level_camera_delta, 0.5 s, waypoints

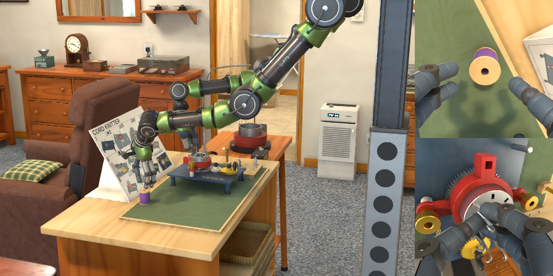R -63 645 2078, 30 90 31, 23 -38 90, 0, tips 0 -6 145, 12 5 147, -12 2 146. L -237 702 1879, 2 100 -3, -58 3 82, 52, tips 0 35 146, 12 -34 147, -12 -34 147. Base. Camera 795, 0 28 96, 100 1 0

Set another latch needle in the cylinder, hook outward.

R501502499500499500501t500496500i500504501m500505500 L500500500500500500501t500500500m500500500 B500500500
